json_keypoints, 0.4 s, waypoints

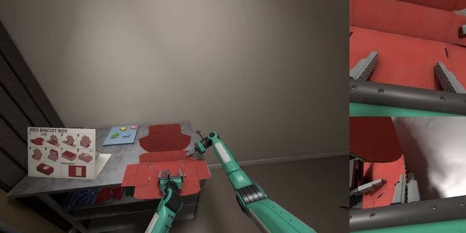R 679 -158 904, -12 85 -51, 85 -18 -50, 2. L 573 -29 878, 91 -2 -42, -2 -100 0, 108. Base. Camera 141 -11 1545, 85 -9 -52, -11 -99 0
{"right": {"points": [693.2, -261.0, 964.8, 669.7, -156.4, 909.8, 688.6, -160.4, 898.6]}, "left": {"points": [463.8, -26.7, 928.3, 571.3, -92.8, 877.4, 573.8, 35.3, 877.6]}, "base": [0.0, 0.0, 0.000]}

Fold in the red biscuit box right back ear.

{"right": {"points": [691.6, -262.3, 965.6, 664.9, -158.2, 911.2, 683.9, -158.4, 905.2]}, "left": {"points": [466.2, -25.1, 913.1, 570.9, -90.4, 856.0, 573.2, 37.7, 857.4]}, "base": [-0.2, 0.1, 0.000]}
